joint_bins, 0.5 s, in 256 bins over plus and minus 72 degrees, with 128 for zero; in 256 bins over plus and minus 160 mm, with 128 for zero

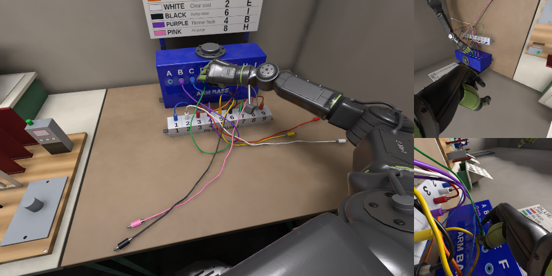R joints 54 62 -56 86 136 -24 -104, 632 -290 129, 78 15 -60, 21 85 49, 15, tips 15 26 124, 15 68 125, 7 44 71, -10 40 65, -21 40 59. L joints 133 11 -121 23 -33 89 53, 635 164 482, 81 2 -59, 38 75 54, 14, tips 15 -26 124, 15 -68 126, 6 -43 74, -10 -40 66, -21 -39 60. Torso joints 389. Base. Head -26 49. Camera 94 -36 505, 59 -29 -75, -44 -90 0

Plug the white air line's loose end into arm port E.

128 134 128 135 127 130 132 36 128 129 128 128 127 128 128 128 129 128 128 128 128 128 128 128 128 128 128 128 128 128 37 128 128 128 128 128 128 128 128 128 128 128 128 128 128 128 128 128 128 128 128 128
